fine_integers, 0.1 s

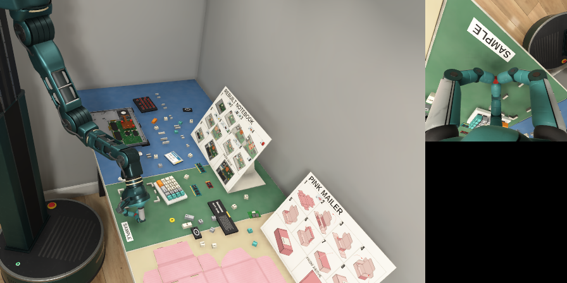R 510 -283 25, 0 0 -100, -62 79 0, 8, tips 0 -12 135, 10 6 135, -11 6 135. Base. Camera 730 -1209 1139, 1 79 -61, 99 9 14
51032,-28288,2454,-10286,29660,-26,753,0,-1242,13511,997,576,13524,-1062,613,13537,0,0,0

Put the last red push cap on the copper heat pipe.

49613,-24446,4144,-10931,29429,-23,0,0,-852,13241,502,236,13141,-536,256,13146,2,0,0
